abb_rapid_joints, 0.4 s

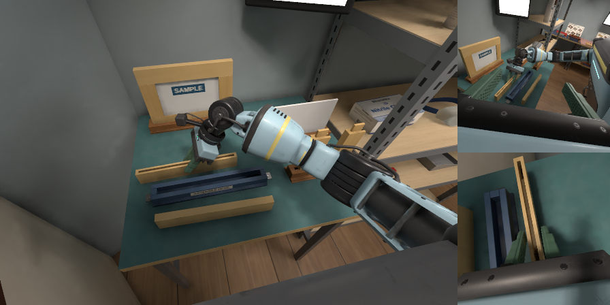R joints 84 14 -60 75 -103 74 -43, 564 29 42, -1 57 -82, 100 2 0, 28. L joints 8 71 54 127 -38 66 -36, 347 302 393, 33 -91 -25, -94 -34 -1, 110. Torso joints 410. Base. Head -12 49. Camera 188 -16 512, 64 -13 -76, -21 -98 0
T_ROB_R: MoveAbsJ [84.0,13.9,-59.8,75.0,-102.8,73.6,-43.2], vmax, fine, tool0;
T_ROB_R: g_MoveTo 27.9;
T_ROB_L: MoveAbsJ [7.9,70.8,53.9,127.1,-38.2,66.5,-36.4], vmax, fine, tool0;
T_ROB_L: g_MoveTo 110.0;
Set_torso [409.6];
Set_base [0.0,0.0,0.0];
Set_head [-11.9,49.3];

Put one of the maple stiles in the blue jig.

T_ROB_R: MoveAbsJ [84.3,13.9,-59.7,75.3,-102.7,73.9,-42.8], vmax, fine, tool0;
T_ROB_R: g_MoveTo 0.0;
Set_base [0.0,-0.1,0.0];
